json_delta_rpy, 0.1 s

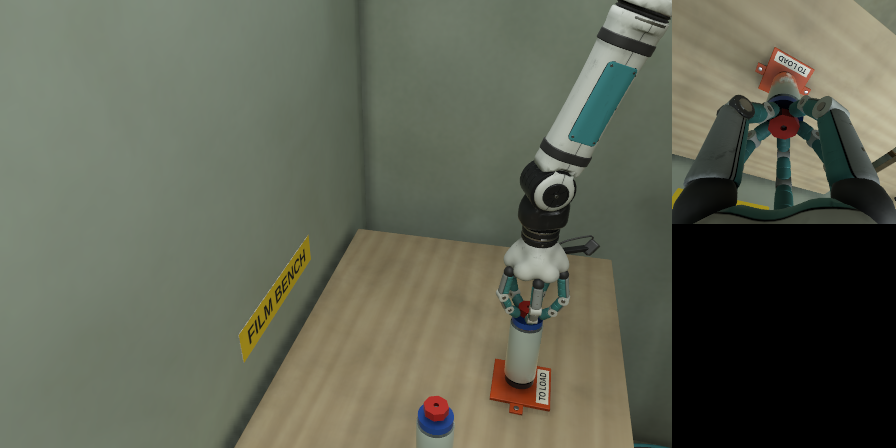R 451 -28 993, 0 -1 -100, 77 63 0, 30, tips 0 -23 146, 23 -7 146, 13 18 146, -14 18 146, -22 -7 146. Base. Camera 831 764 1675, -4 -86 -51, -99 9 -6

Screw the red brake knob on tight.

{"arm": {"position": {"x": 0.2, "y": -0.3, "z": 0.4}, "rotation": {"roll": 0.1, "pitch": -0.3, "yaw": -11.2}, "grip": 0.10}}
